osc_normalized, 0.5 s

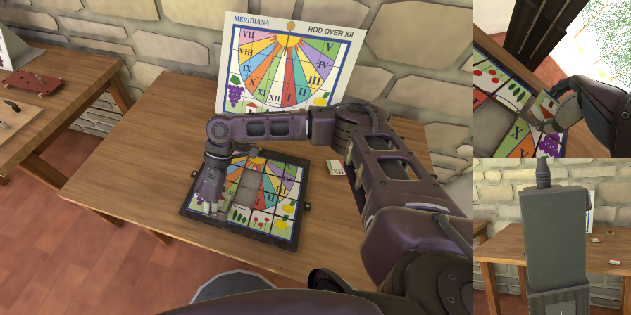R 345 -11 909, 1 0 -100, -86 50 0, 52, tips 13 6 104, 20 71 105, 5 71 105, -9 35 48, -18 34 44. Base. Camera 119 -20 1432, 55 -10 -83, -19 -98 0

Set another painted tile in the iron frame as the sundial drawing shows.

[0.009, 0.014, -0.003, 0.000, 0.000, 0.000, 0.08, 0.000, 0.000, 0.000, 0.000, 0.000, 0.000, 0.000, 0.000, 0.000, 0.000, 0.000, 0.000, 0.000, 0.000, 0.000, -0.047, -0.099, 0.029]
